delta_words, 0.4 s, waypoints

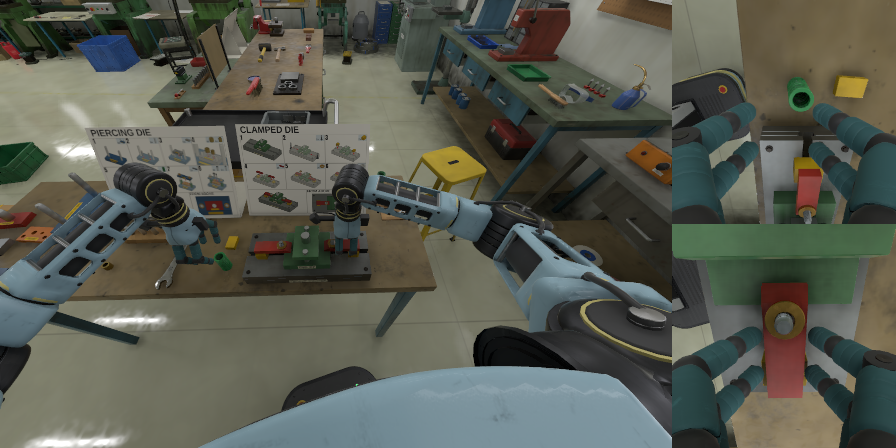R 24 537 347, -3 100 0, -3 0 100, 36, tips 19 -25 131, 19 27 131, -19 26 131, -19 -26 131. L -330 490 298, 1 100 1, -3 -1 100, 44, tips 19 30 130, 19 -30 131, -19 -30 131, -19 30 130. Base. Camera 624, 0 79 61, 100 0 0

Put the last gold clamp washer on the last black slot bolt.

R right 0 close 24t500519494i500473491m500472490r500527490 L tipaway 0 open 1t500500500i500500500m500500500r500500500 B500500500
